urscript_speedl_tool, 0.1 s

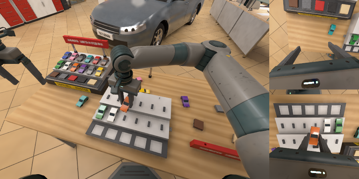R -40 448 304, 0 100 1, -92 0 40, 37. L -518 358 371, 0 100 0, 100 0 0, 128. Base. Head 0 48. Camera 597, 0 75 67, 100 0 0

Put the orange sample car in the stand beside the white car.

speedl(in_tool([0.028, 0.010, 0.184, 0.02, 0.00, -0.13]), a=5) # right
rq_move(254) # right
speedl(in_tool([0.000, 0.000, 0.000, 0.00, 0.00, 0.00]), a=5) # left
rq_move(0) # left
set_base([0.000, 0.000, 0.00])
set_head([0.00, 0.00])
